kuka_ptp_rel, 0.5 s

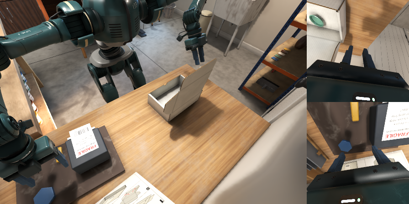R joints 112 73 -114 71 96 -80 3, 486 -560 116, 16 -2 -99, 11 99 0, 82. L joints 128 53 -125 128 -108 62 -103, 466 203 157, 55 -2 -83, 4 100 -1, 30. Torso joints 375. Base. Camera 761 -424 610, -43 45 -78, 67 74 5

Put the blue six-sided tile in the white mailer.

R: PTP_REL {A1 -5.33, A2 -1.63, A3 1.23, A4 -12.94, A5 3.22, A6 2.38, A7 -11.44}
L: PTP_REL {A1 0.02, A2 0.05, A3 -0.01, A4 0.04, A5 -0.02, A6 0.00, A7 0.00}
